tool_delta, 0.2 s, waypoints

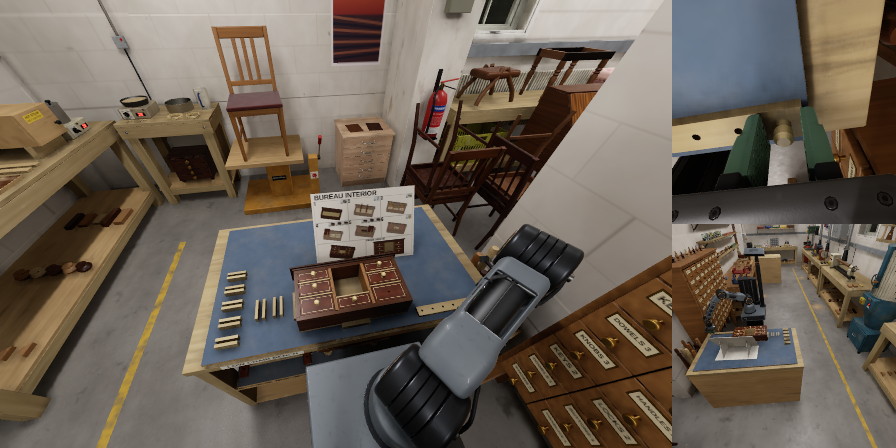R 542 759 396, 0 100 -1, 98 0 18, 30. Base. Head -11 44. Camera 1562, 0 70 71, 100 0 0

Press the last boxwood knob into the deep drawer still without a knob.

R500500500500500500470 B500500500 E499500
